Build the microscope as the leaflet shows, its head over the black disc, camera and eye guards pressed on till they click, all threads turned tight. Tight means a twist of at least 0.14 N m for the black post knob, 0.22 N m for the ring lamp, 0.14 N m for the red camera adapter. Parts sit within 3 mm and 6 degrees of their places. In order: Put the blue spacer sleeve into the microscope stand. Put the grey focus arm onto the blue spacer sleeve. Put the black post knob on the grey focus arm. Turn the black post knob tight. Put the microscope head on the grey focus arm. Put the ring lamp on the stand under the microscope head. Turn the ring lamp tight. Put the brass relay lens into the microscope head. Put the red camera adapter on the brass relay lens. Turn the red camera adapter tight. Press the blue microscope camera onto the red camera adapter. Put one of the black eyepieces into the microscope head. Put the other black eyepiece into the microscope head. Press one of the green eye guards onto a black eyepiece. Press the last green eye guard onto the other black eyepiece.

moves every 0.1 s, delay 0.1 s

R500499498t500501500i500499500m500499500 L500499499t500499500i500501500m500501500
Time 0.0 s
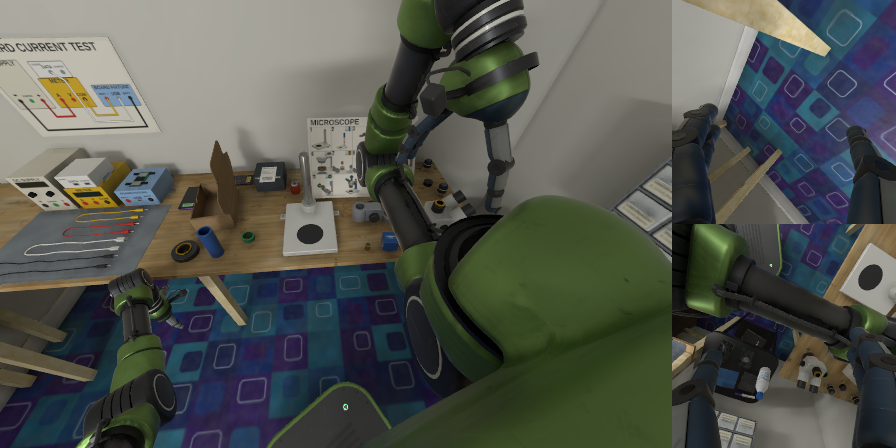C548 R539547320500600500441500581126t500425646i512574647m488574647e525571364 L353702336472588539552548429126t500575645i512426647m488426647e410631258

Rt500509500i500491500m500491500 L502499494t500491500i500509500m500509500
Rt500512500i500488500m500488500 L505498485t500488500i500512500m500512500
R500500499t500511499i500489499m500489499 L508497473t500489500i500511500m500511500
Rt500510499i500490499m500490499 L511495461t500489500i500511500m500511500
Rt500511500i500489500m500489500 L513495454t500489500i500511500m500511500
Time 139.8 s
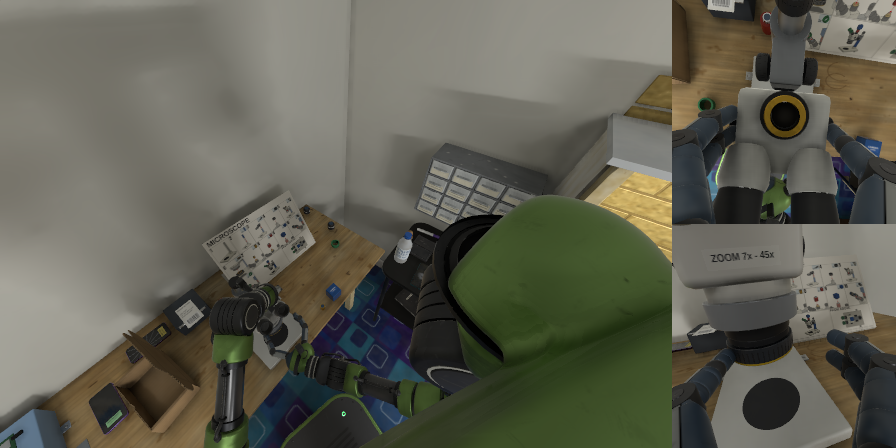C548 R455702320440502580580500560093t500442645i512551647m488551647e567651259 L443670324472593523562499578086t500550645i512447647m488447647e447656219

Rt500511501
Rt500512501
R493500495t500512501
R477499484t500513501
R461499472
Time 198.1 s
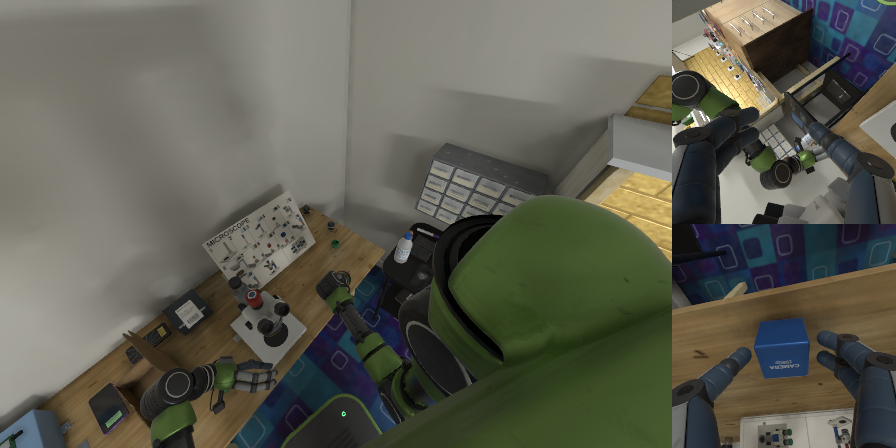C548 R497723363482597518430500429067t500457645i512541646m488542646e539657267 L453686284591540513460575553051t500534646i512467647m488467647e455656195

hold
Rt500504500i500496500m500496500
Rt500505500i500495500m500495500
Rt500505500i500495500m500495500
Rt500505500i500495500m500495500
Rt500505500i500495500m500495500
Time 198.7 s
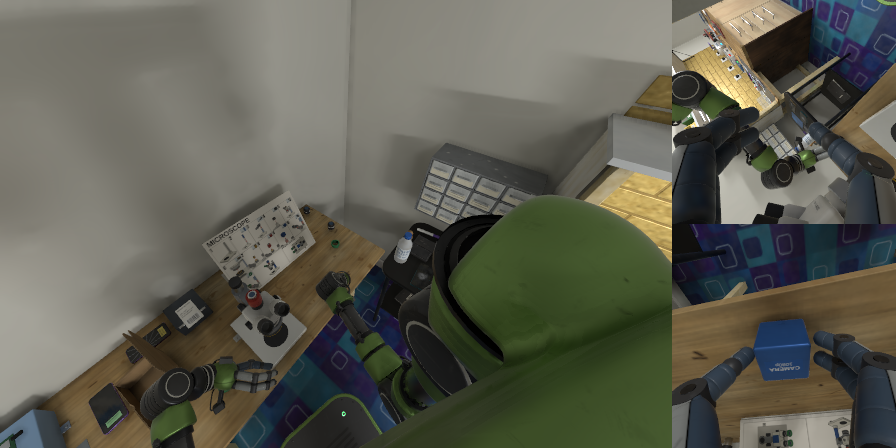C548 R497723363482597518430500429058t500462645i512537646m488537647e539657267 L453686284591540513460575553051t500534646i512467647m488467647e455656195

Rt500505500i500495500m500495500
Rt500505500i500495500m500495500
Rt500505500i500495500m500495500
Rt500502500i500495500m500495500
Ri500499500m500499500
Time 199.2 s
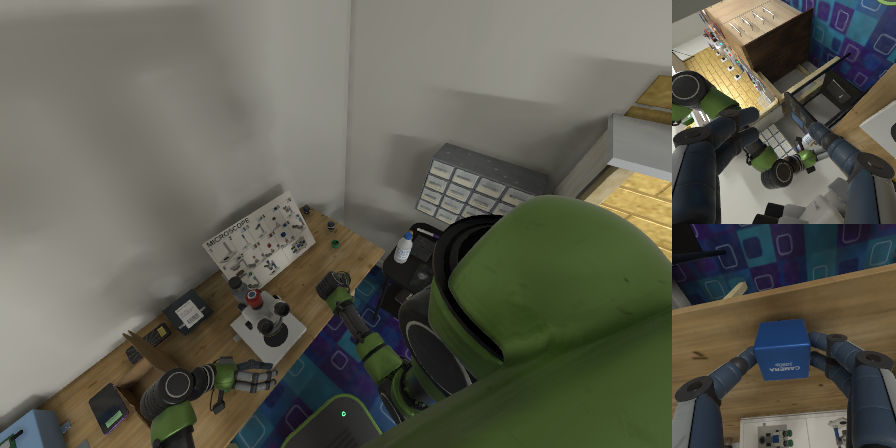C548 R497723363482597518430500429045t500468646i512530647m488530647e539657267 L453686284591540513460575553051t500534646i512467647m488467647e455656195

Rt500514497i500491498m500490498
Rt500526491i500481495m500481495
R500498500t500534485i500474491m500473491
R500491499t500532486i500473491
R500483499t500532487i500472491m500471491
R501480499t500531487m500471490
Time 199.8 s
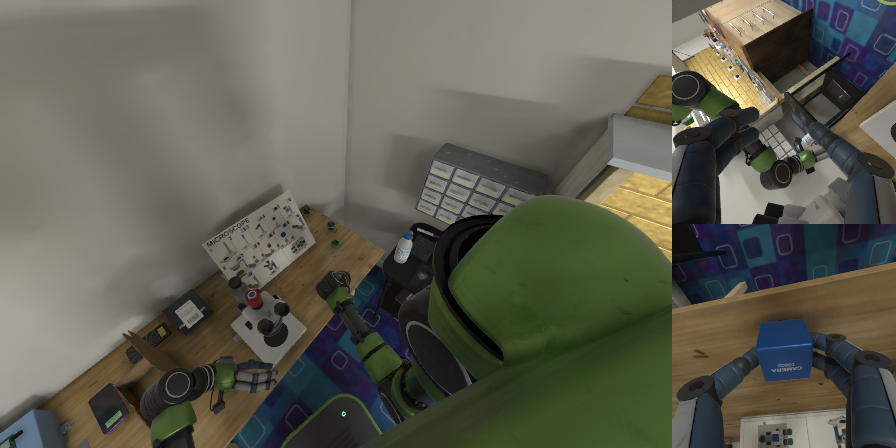C548 R497721363482597518430500429041t500472644i512530646m488530647e540657267 L453686284591540512460575553051t500534646i512467647m488467647e455656195

R501482499
R501488499
hold
hold
hold
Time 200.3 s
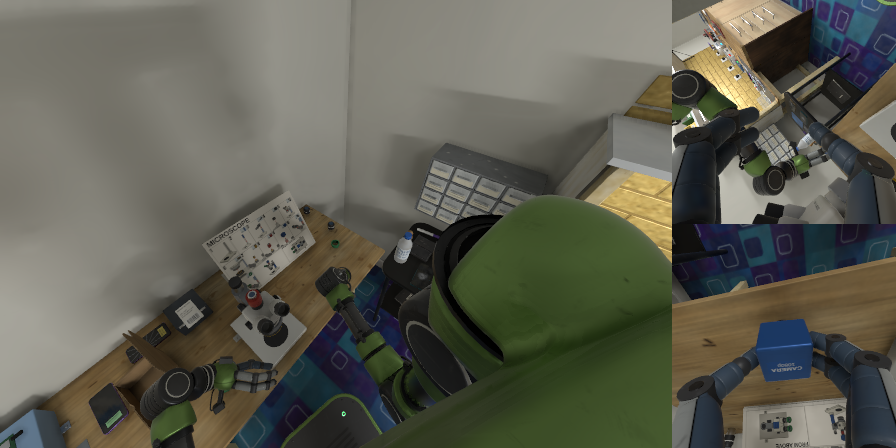C548 R498716363482597518430500429041t500472644i512530646m488530647e540657267 L453686284591540512460575553051t500534646i512467647m488467647e455656195

hold
R500499499 B498495505
B494486512
B489476521
B486467530
B483458538
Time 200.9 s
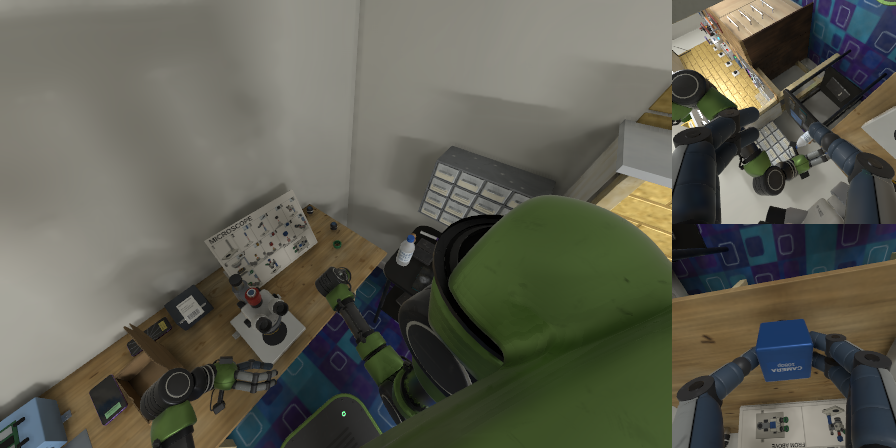C548 R499716363482597518430500429041t500472644i512530646m488530647e542657267 L454686284591540513460575553051t500534646i512467647m488467647e457656195

B480451544
B478445549
B477441552
B476439555
B475438556
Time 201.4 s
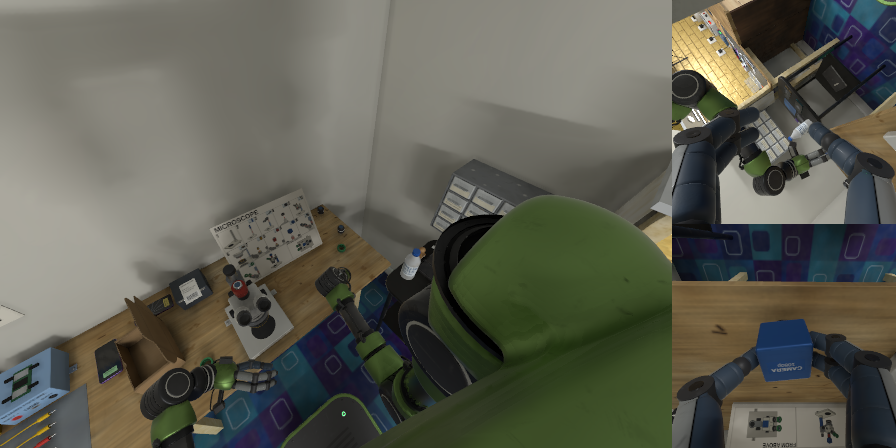C548 R497716363482597518430500429041t500472644i512530646m488530647e540657267 L453686285591540513460575553051t500534646i512467647m488467647e455656195

B475438556
B477440554
B478444550
B480450545
B482457539
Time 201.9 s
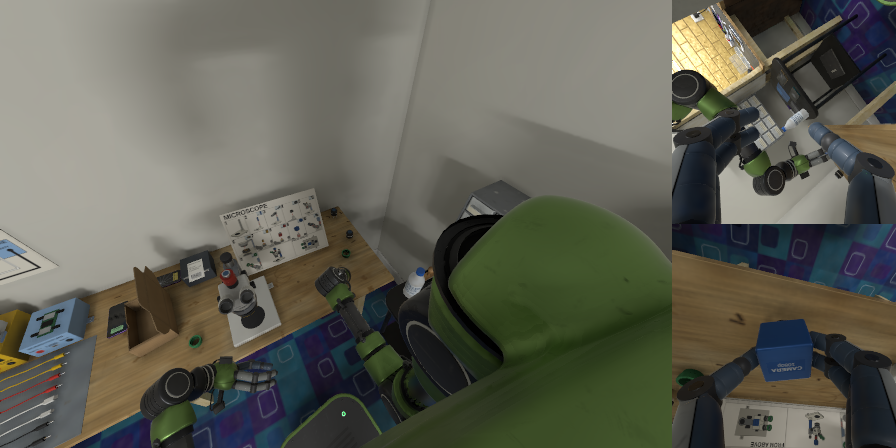C548 R497716363481597518430500429041t500472644i512530646m488530647e539657267 L452686284591540513460574553051t500534646i512467647m488467647e454656195

B486465532
B489474523
B493484514
B497494506
hold
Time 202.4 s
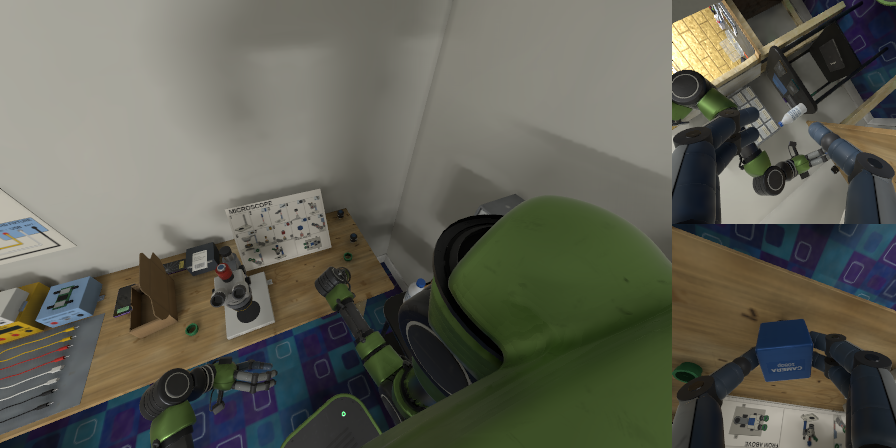C548 R496716363481597518430500429041t500472644i512530646m488530647e538657266 L452686284591540513460574553051t500534646i512467647m488467647e453656194

hold
hold
hold
Rt500531488i500471490
hold
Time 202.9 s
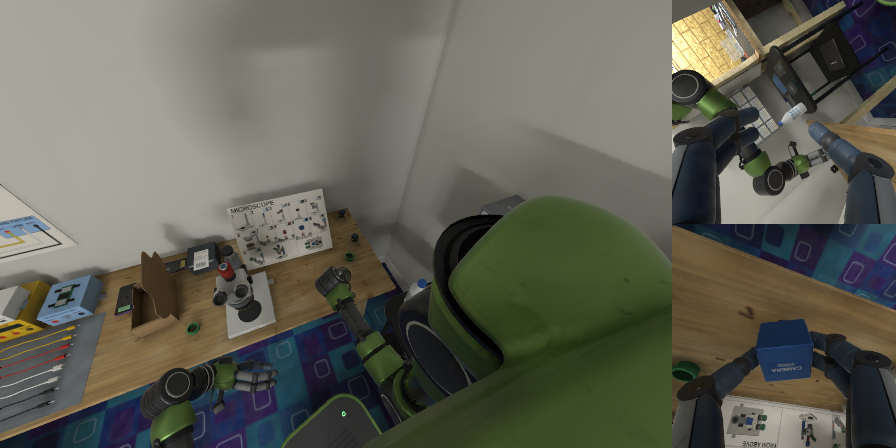C548 R497716363482597518430500429041t500472644i512530646m488530647e540657267 L453686284591540513460575553051t500534646i512467647m488467647e455656195

hold
hold
R493492499499498500500
R485483498498495499500
R473470497496491499500
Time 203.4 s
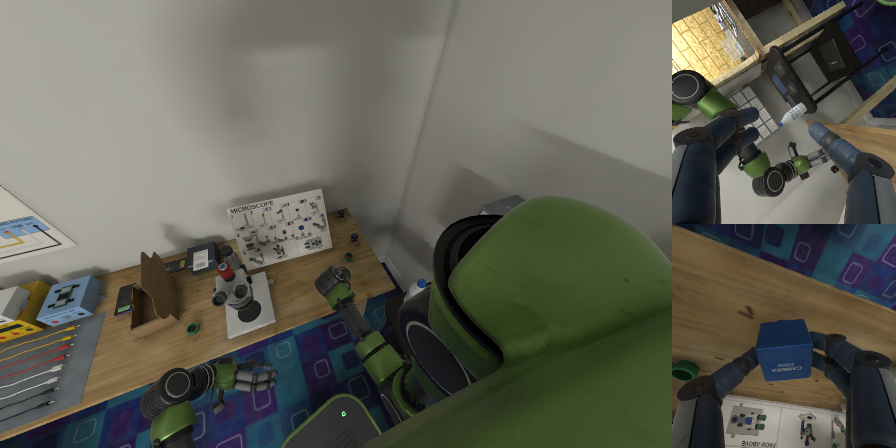C548 R495714363482597517431499427041t500472644i512530646m488530647e539657268 L453686284591540512460575553051t500534646i512467647m488467647e455656195

R463461497495488499500
R457453496494485500500
R455451496494484500500
R455449495495483500500
R455449494496482500500
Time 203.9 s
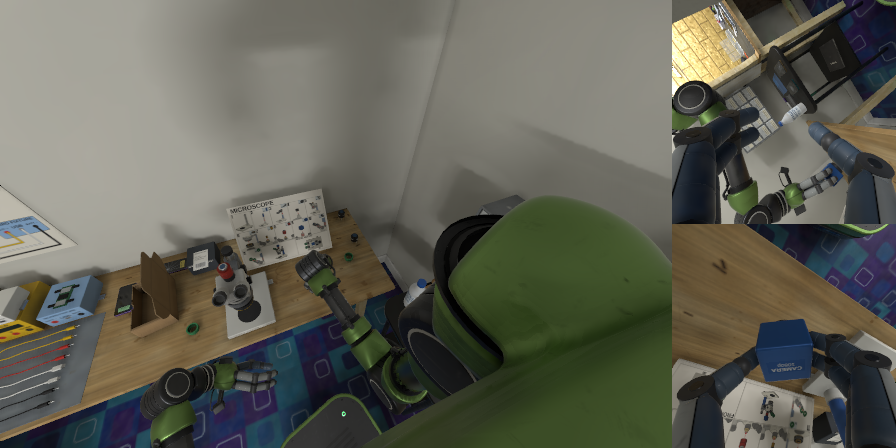C548 R477695361481598505449494414041t500472644i512530646m488530647e532656278 L453686284591540512460575553051t500534646i512467647m488467647e455656195

R455449494497482501500
R455450494498482502500
R455450493500481502500
R455449492501481502500
R456449492502481502500
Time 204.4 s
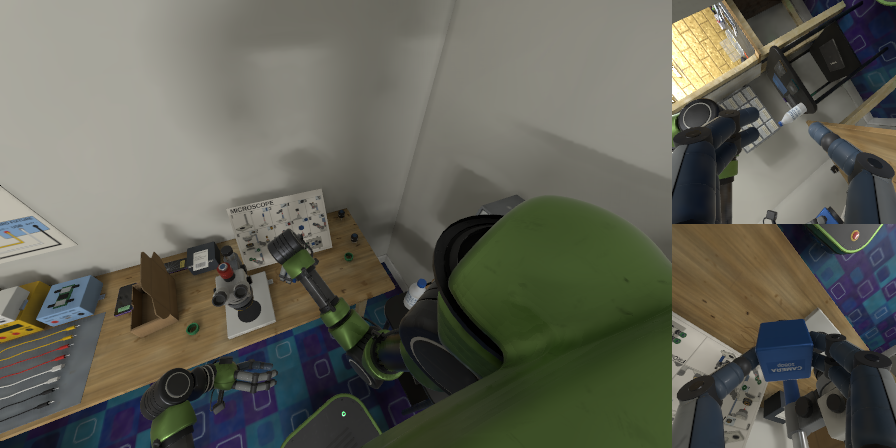C548 R456672358479598497476492403041t500472644i512530646m488530647e520653288 L453686284591540512460575553051t500534646i512467647m488467647e455656195

R456449492502481502500
R457449491502481502500
R457448491503480502500
R457449490503480502500
R455451489504479503500
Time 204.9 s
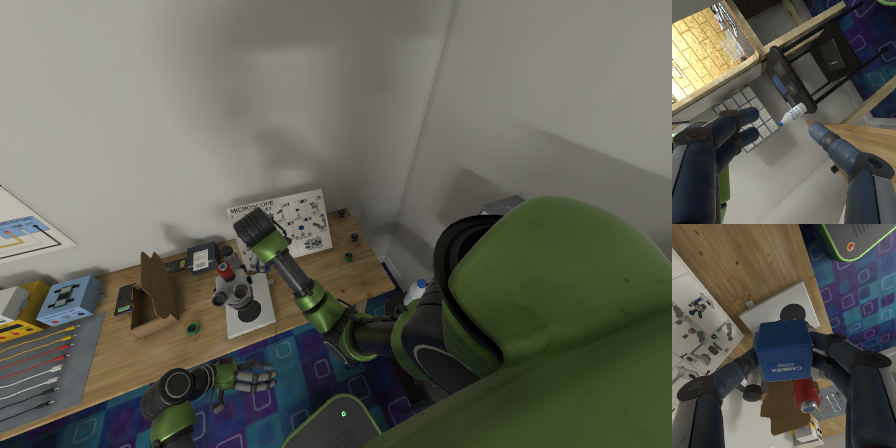C548 R436650354478597494506496400041t500472644i512530646m488530647e504647297 L453686284591540512460575553051t500534646i512467647m488467647e455656194

R452455488504479503500
R450461488504479503500
R454477487503482503500
R463494489502486503500
R478508493501492502500
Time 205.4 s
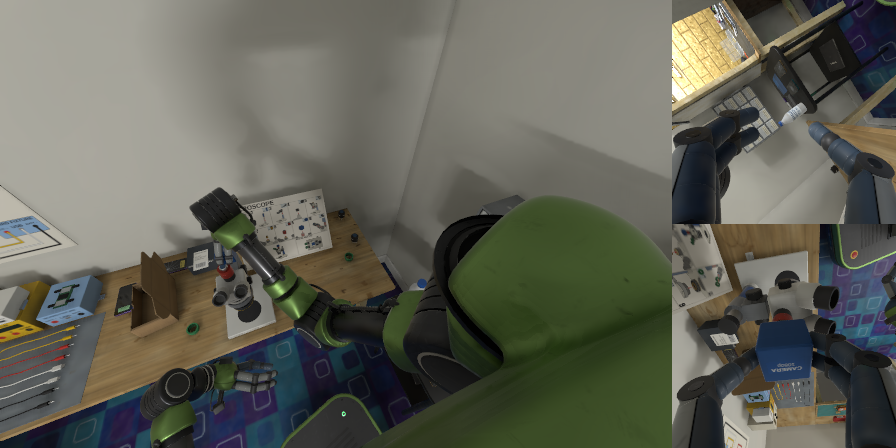C548 R416636349477597493535501406041t500472644i512530646m488530647e490638302 L453686284591540513460575553051t500534646i512467647m488467647e456656194

R491514496
R499512499
hold
hold
hold
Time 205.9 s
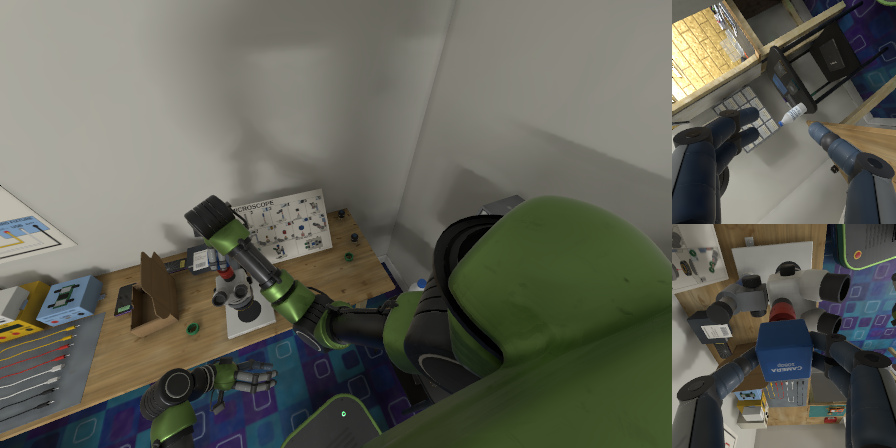C548 R413640349476597492538502408041t500472644i512530646m488530647e491639300 L453686284591540513460575553051t500534646i512467647m488467647e455656194

R500502500499500499500t500530489
R499504501498499498500
R499505501498499498500
R500504500
R500504499
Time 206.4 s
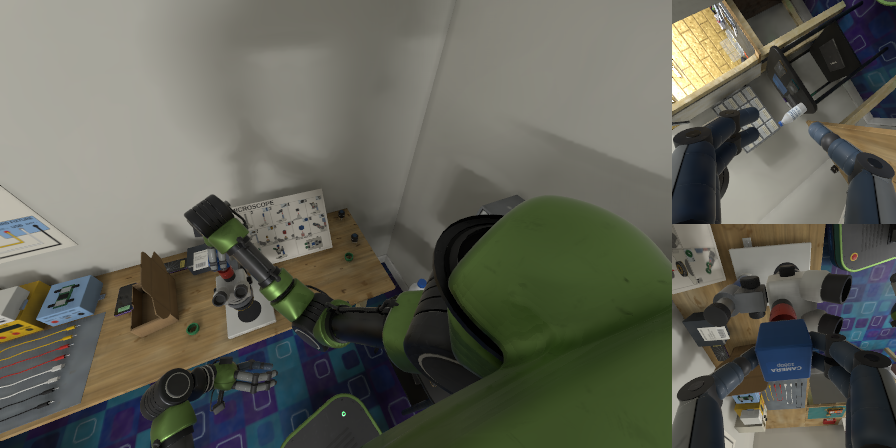C548 R412642349478597490539499408041t500471645i512530646m488530647e490638301 L453686284591540513460575553051t500534646i512467647m488467647e456656194

R501505499
R501505499
R501505499
R501503500
hold
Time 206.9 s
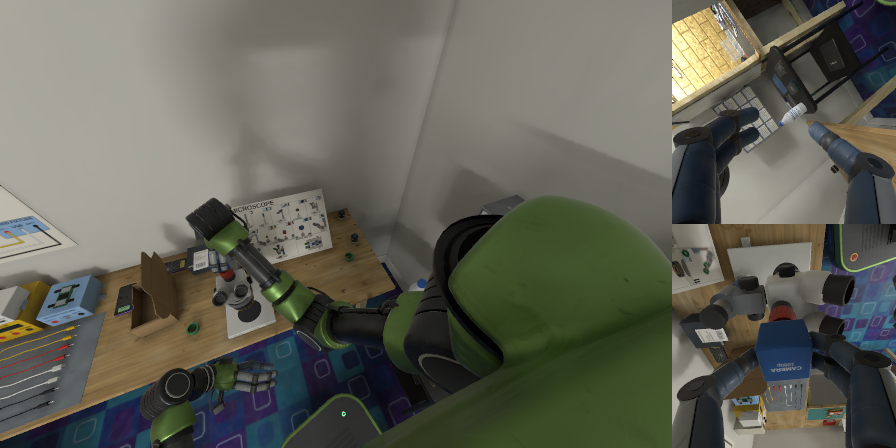C548 R412645349478597490539499408041t500471645i512530646m488530646e491639300 L453686284591540513460575553051t500534646i512467647m488467647e456656195

hold
hold
R501503500
R501506500
R501508500
R501510500
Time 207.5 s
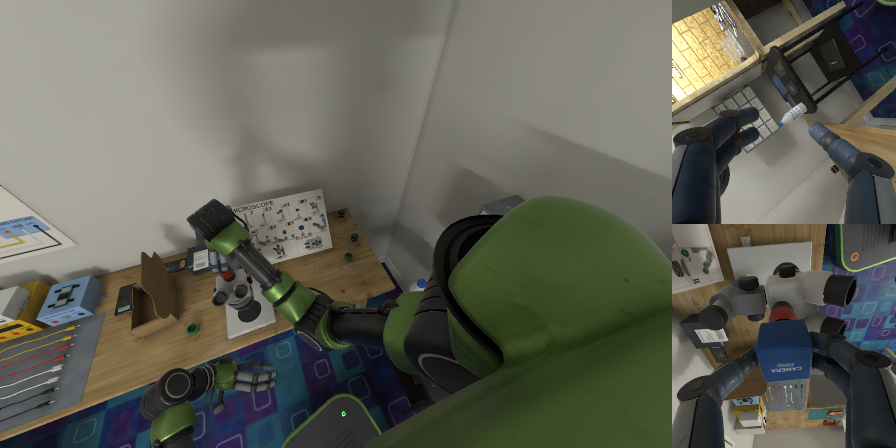C548 R412645350477597490539500408041t500471644i512530646m488530646e491640301 L453686284591540513460574553051t500534646i512467647m488467647e455656195

R501512500
R501513500
Rt500532486i500473491m500473491
hold
R501512501
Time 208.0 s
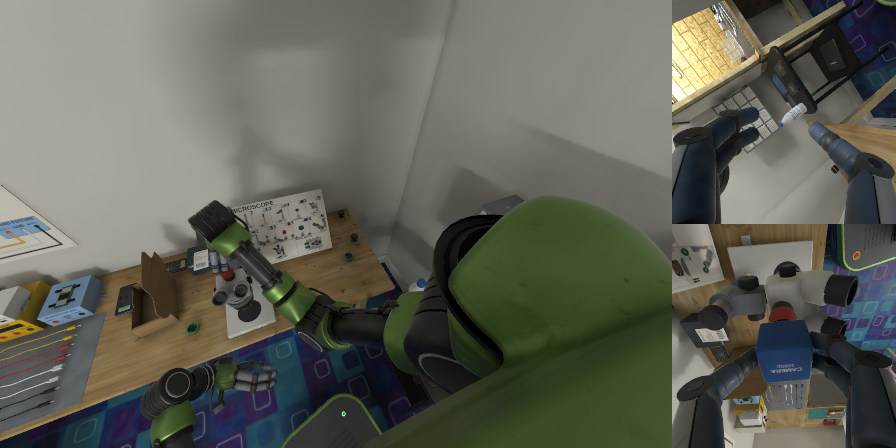C548 R411646350477597490539500408041t500472644i512530646m488530646e491640301 L453686285591540513460574553051t500534646i512467647m488467647e455656196

R501511500
R501507500
R502503500
R502498500
R502494499
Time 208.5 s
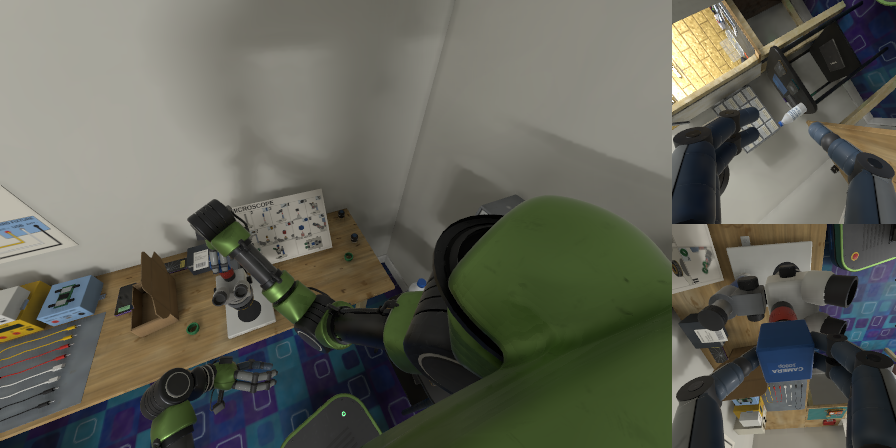C548 R412646350478597489539499408041t500473644i512531646m488531646e491639301 L453686285591540513460575553051t500534646i512467647m488467647e455656195

R502494499
R502494499
hold
hold
hold
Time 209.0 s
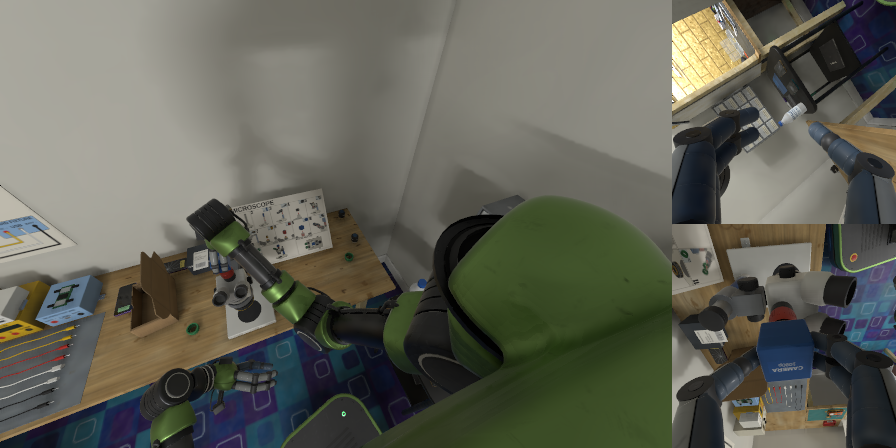C548 R412645349478597490539499408041t500473644i512531646m488531646e492639300 L453686284591540513460575553051t500534646i512467647m488467647e456656194

R501497499t500524491i500478494m500478494
R501499500t500508498i500492499m500492499
Rt500499500i500501500m500501500
Rt500498500i500502500m500502500
Rt500498500i500503500m500503500
R501498499t500497500i500504500m500504500
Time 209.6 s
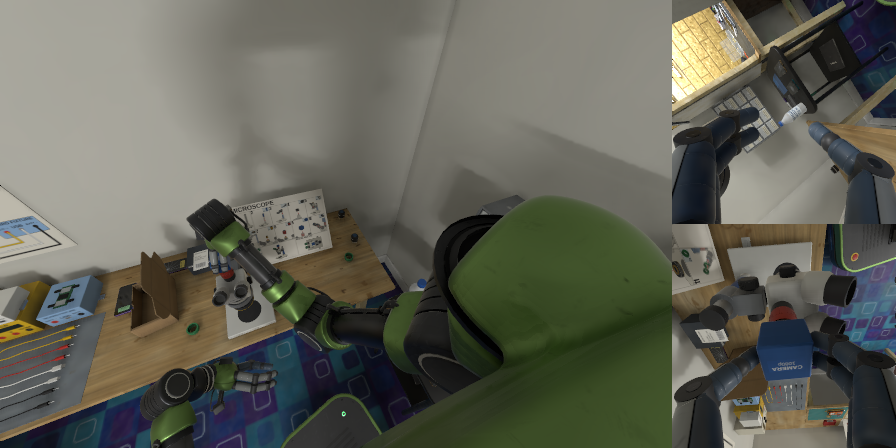C548 R412645349478597490539499408047t500469644i512534647m488534647e491639300 L453686284591540513460575553051t500534646i512467647m488467647e455656195

R503490500t500490501i500507500m500507500
R507479502500500499500t500491501i500505500m500505500
R514470510499502499500
R521468520497504498500
R530477534495507497500t500499500i500501500m500501500
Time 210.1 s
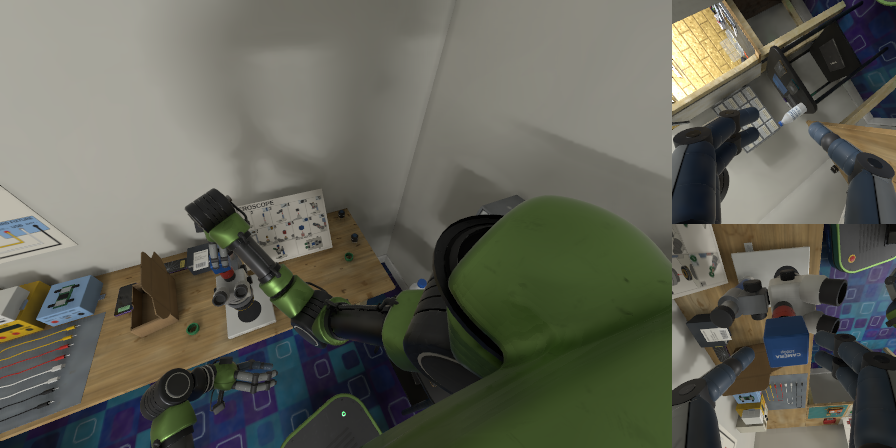C548 R416636353479597489537498407062t500460645i512539647m488539647e489636305 L453686284591540513460575553051t500534646i512467647m488467647e456656195

R536488544493509496500
R540497550493510497500
R541500552493511498500
R542501552495512498500
R542501552497512499500
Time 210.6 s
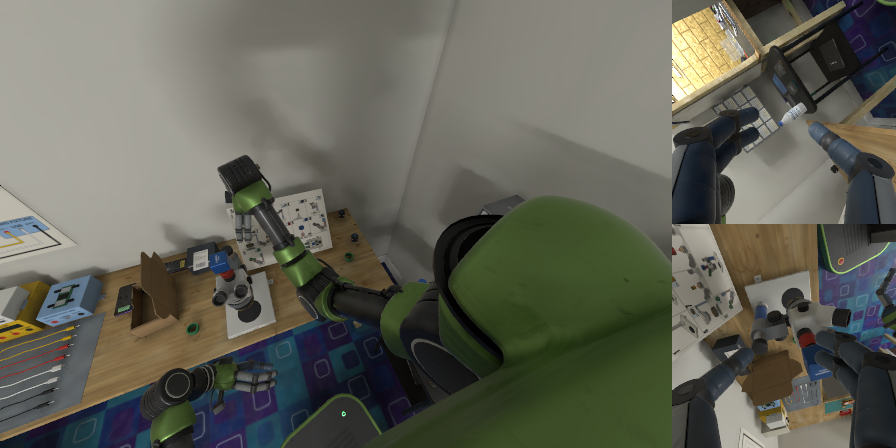C548 R433634374481596482521486403063t500460645i512540647m488540647e493631318 L453686284591540513460575553051t500534646i512467647m488467647e455656194

R541501551499511500500
R541502550500511500500
R541502550501511501500
R542502550501511501500
R543502550502511502500
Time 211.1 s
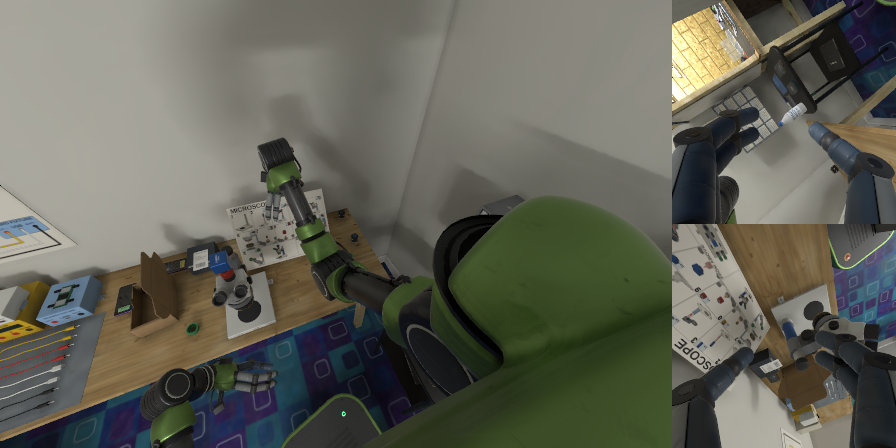C548 R451635398477596485504485401063t500460645i512540647m488540647e502628329 L453686284591540513460575553051t500534646i512467647m488467647e455656194

R543502549502511503500
R543502549503512504500
R543502548503513505500
R544502548503514506500
R544502548504515507500
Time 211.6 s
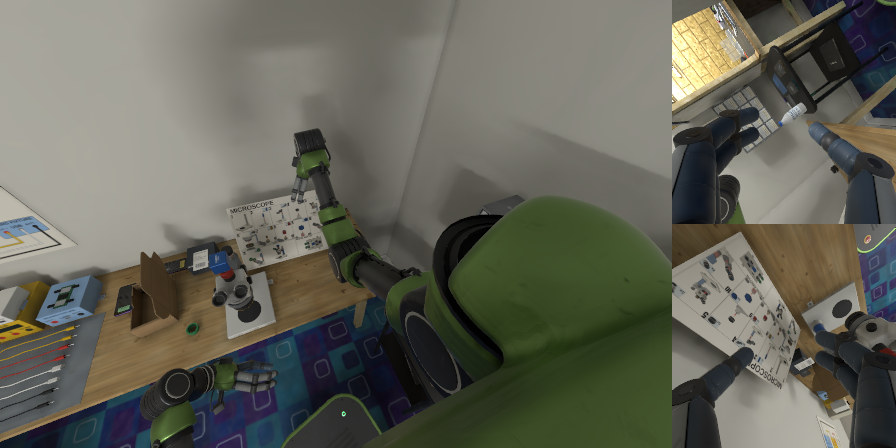C548 R470636420468595492486488402063t500460645i512540647m488540647e512624337 L453686284591540513460575553051t500534646i512467647m488467647e455656194

R544502547504515508500
R544501547505515508500
R544501547506516509500
R544501547507516510500
R544500546509515510500
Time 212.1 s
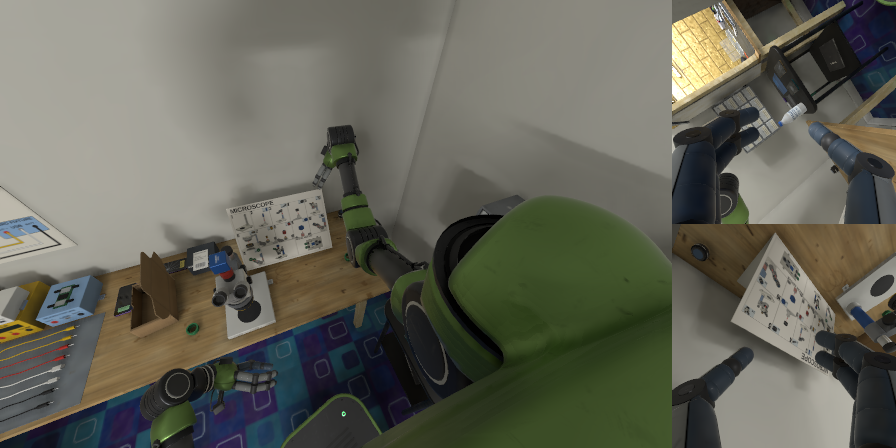C548 R489637443456589508465491407063t500460645i512540647m488540647e523620344 L453686284591540513460575553051t500534646i512467647m488467647e455656194

R544500546510515509500
R544501545512514509500
R543500544513514509500
R541501540513514510500
R536500535511513511500
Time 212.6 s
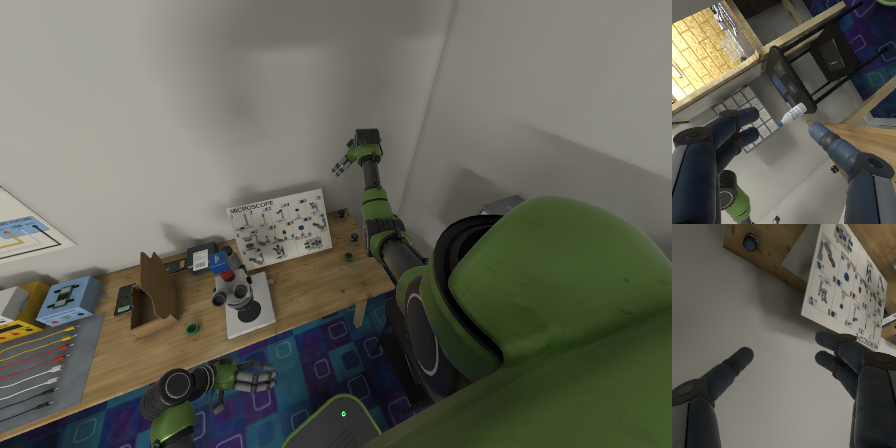C548 R509638464448579532446499416063t500460645i512540647m488540647e533616348 L453686284591540513460575553051t500534646i512467647m488467647e455656194

R525500524509510509500
R515499514506506507500
R506499505
hold
hold
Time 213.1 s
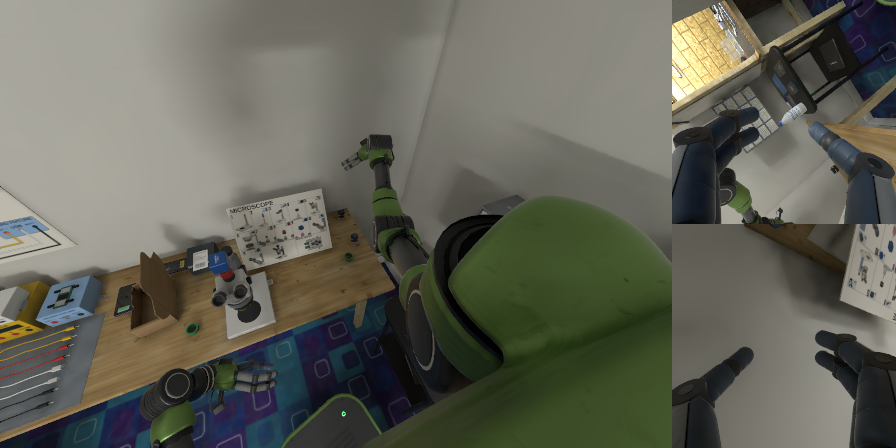C548 R516638472444570543439500421063t500460645i512540647m488540647e537615349 L453686284591540512460575553051t500534646i512467647m488467647e455656194

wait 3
R499498498
hold
R498498498
R499498498
hold
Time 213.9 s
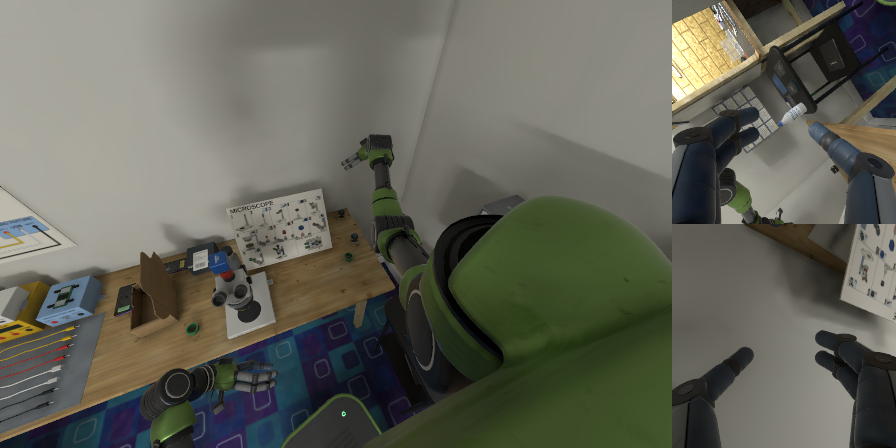C548 R515638472444570543439500421063t500460645i512540647m488540647e536615349 L453686284591540512460575553051t500534646i512467647m488467647e455656194

hold
R500498498500501500500
R500499498 L500500499
R499502498e499503501 L500503499e499504501
R499507498e500507501 L500508498e499508501
R500512498e500512501 L500513498e499514501
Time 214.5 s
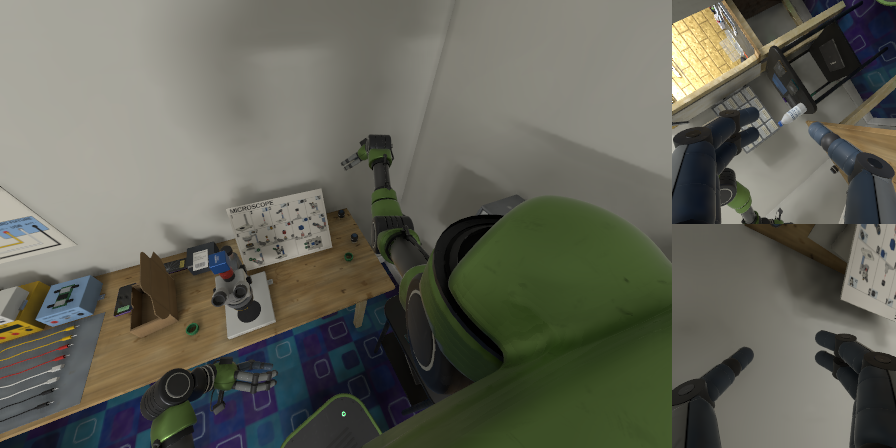C548 R515638472444571544438500422063t500460645i512540647m488540647e536616349 L453686284591540512460575553051t500534646i512467647m488467647e455656194

R500516498e500516501 L500517498e499518501
R500520499e500520501 L500521499e499522501
R500525499e500523501 L500525499e499524501
R500528498e500525500 L500530499e499525501
R500528498e500525500 L499529499e499525501
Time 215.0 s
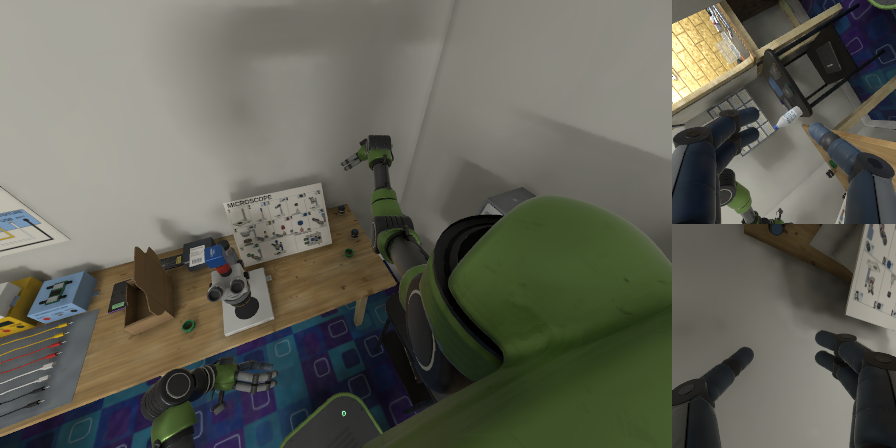C548 R515639472444571544438500422063t500460645i512540647m488540647e536616349 L453687284591540512460575553051t500534646i512467647m488467647e455656194

R500525498e500524500 L499526499e499525501
R500522498e500523501 L500524499e499525501
R500522498e500523501 L500524498e500525501
R500523498e500523501 L500525498e500525501
R499523499e500523501 L500523498e499525501
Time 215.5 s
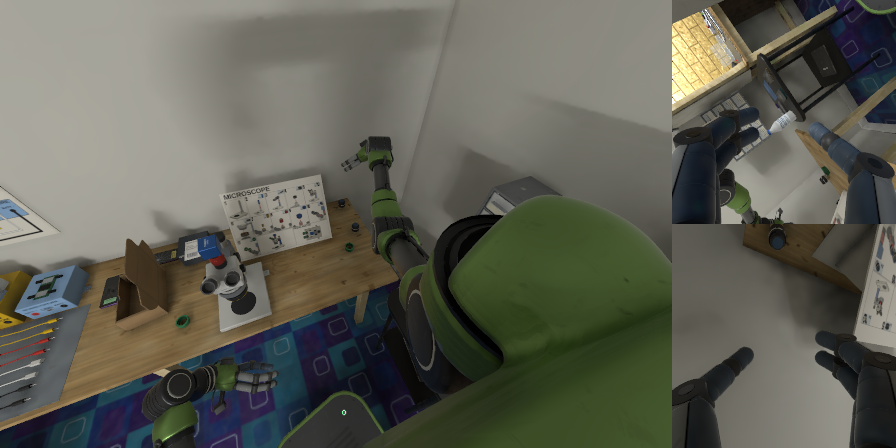C548 R516639472444571544438500422063t500460645i512540647m488540647e536616348 L453688284591540512460575553051t500534646i512467647m488467647e455656194

R499523499e500523501 L500524499e499525501
R499522499e500523501 L500523499e499525501
R500524498e500524501 L500525499e499525501
R500523498e500524501 L500524499e499525501
R500524498e500524501 L500526499e499525501
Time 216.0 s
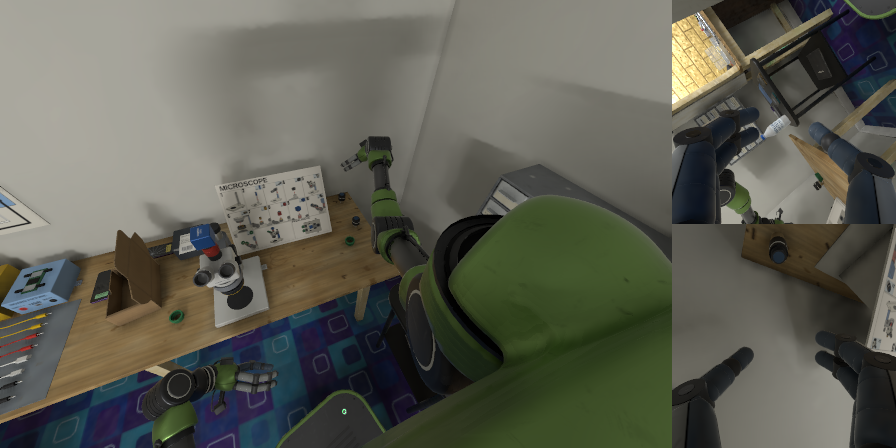C548 R515640472444571544438500422063t500460645i512540647m488540647e536616349 L453688284591540512460575553051t500534646i512467647m488467647e455656194

R500523498e500524501 L500525499e499525501
R500523498e500524501 L499524499e499525501
R500524499e500524501 L499524499e499525501
R500523499e500523501 L500524499e499525501
R500523499e500523501 L500525499e500525501
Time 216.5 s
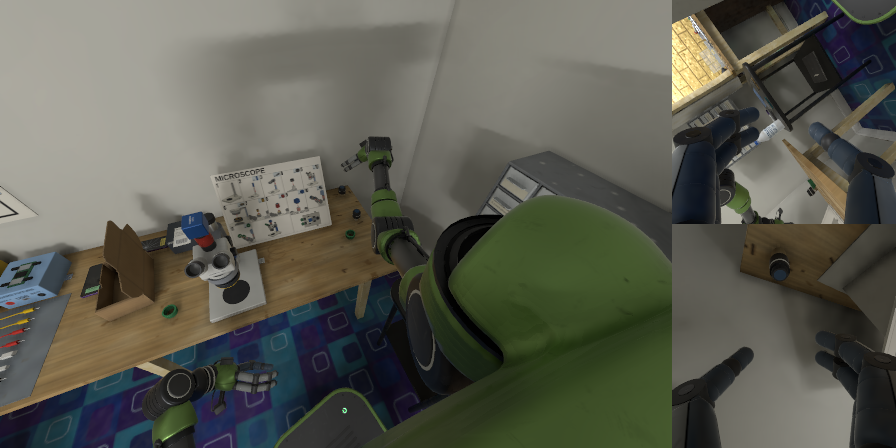C548 R515640472444571544438500422063t500460645i512540647m488540647e536616349 L453688284591540513460575553051t500534646i512467647m488467647e455656194

R500522498e500523501 L500523499e500525501
R500523498e500524501 L500524498e500525501
R499523498e500524501 L500524499e500525501
R499523499e500524501 L500525499e500525501
R499524499e500524501 L500525499e499525501
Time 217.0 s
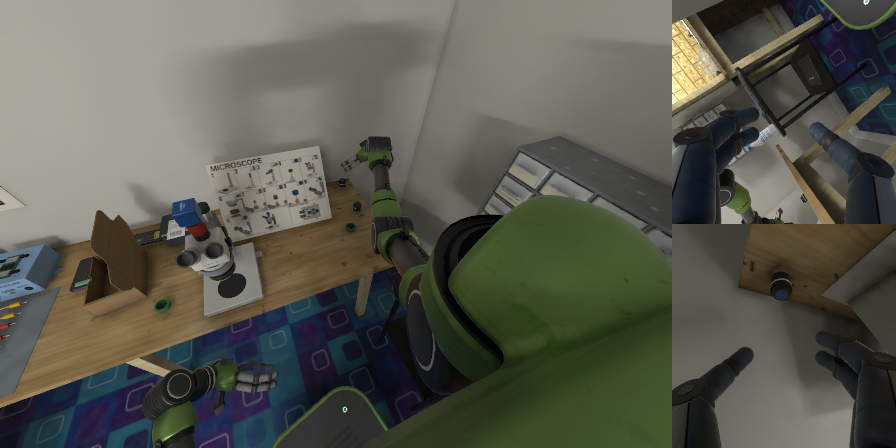C548 R515640472444571544438500422063t500460645i512540647m488540647e536616349 L453688284591540513460575553051t500534646i512467647m488467647e455656194

R500523499e500524501 L500524499e499525501
R500524498e500524501 L500524499e500525501
R500522498e500524501 L500523499e499525501
R500523498e500524501 L500524499e500525501
R500522499e500524501 L499524499e500525501
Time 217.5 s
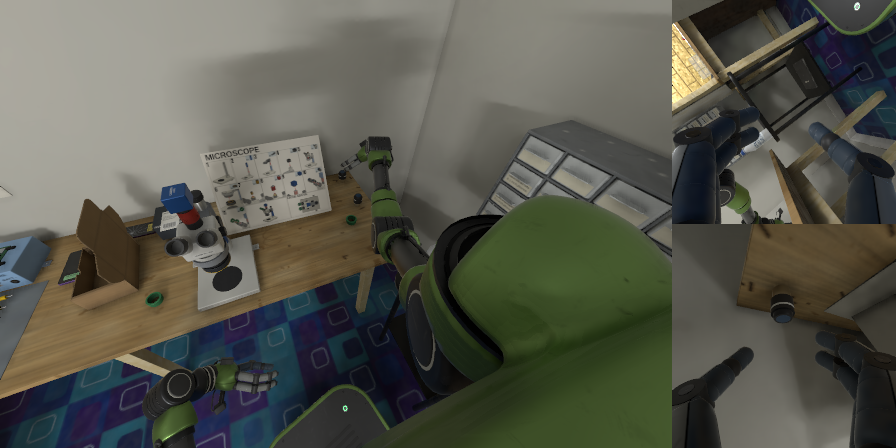C548 R515639472444571544438500422063t500460645i512540647m488540647e536616349 L453688284591540512460575553051t500534646i512467647m488467647e455656194

R500521499e500523501 L499522499e499525501
R500518499e500522502 L500519499e499525501
R500513499e500518501 L500514499e499520501
R500508498e500512501 L500510499e499513501
hold
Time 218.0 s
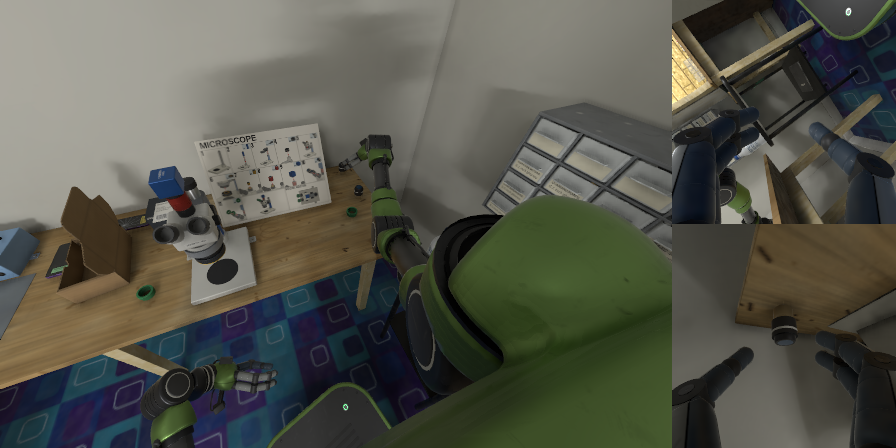C548 R515638472444570544438500422063t500460645i512540647m488540647e536615349 L453686284591540512460575553051t500534646i512467647m488467647e455656194

hold
hold
L500500499
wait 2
R495505503t500504500i500496500m500496500
R490512507500499500500t500508499i500494499m500494499
